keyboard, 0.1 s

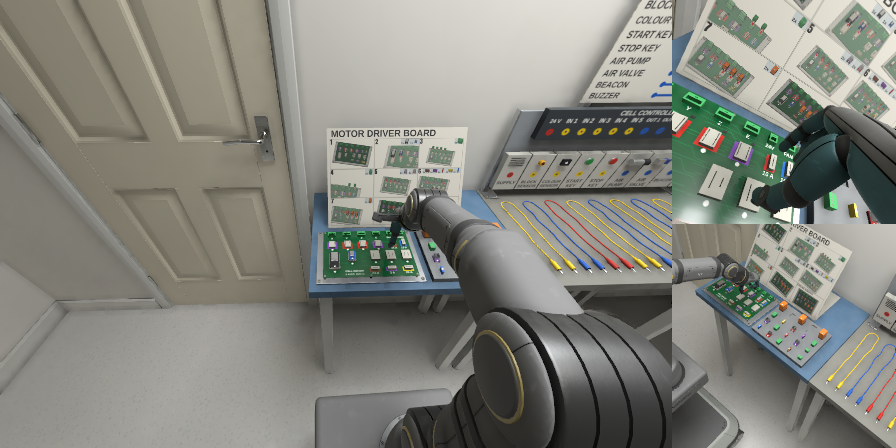R 147 464 472, -17 99 3, 24 1 97, 30, tips 12 8 105, 13 66 106, 5 36 62. Base. Camera 550, 0 67 74, 100 0 0

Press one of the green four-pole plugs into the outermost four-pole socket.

> d6 w1 e4 l1 x11 thumb 0 2 0 index 0 3 0
